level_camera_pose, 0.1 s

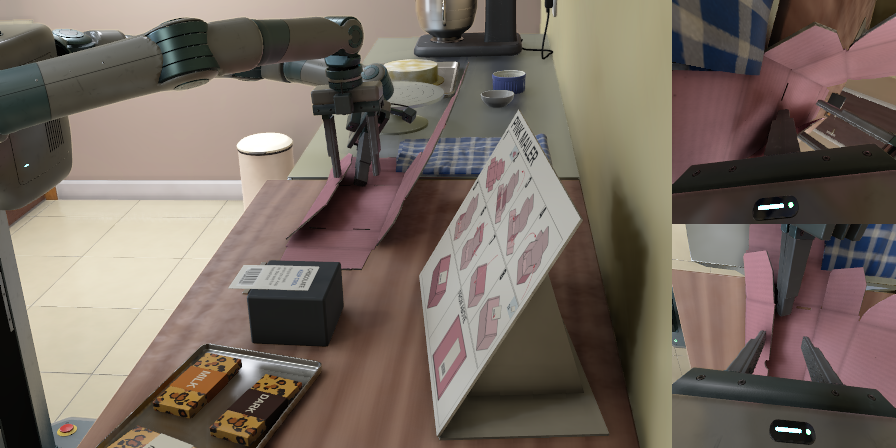R 6 561 1642, 7 100 -1, 97 -7 -22, 67. L 13 600 1696, -17 54 -82, 38 -74 -56, 0. Base. Camera 619, -2 38 93, 100 6 0
R501640661507600499597493478067 L503650674483554418538426444000 B500500500

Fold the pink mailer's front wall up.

R501640661508600498597492478066 L503655674482557420538429441000
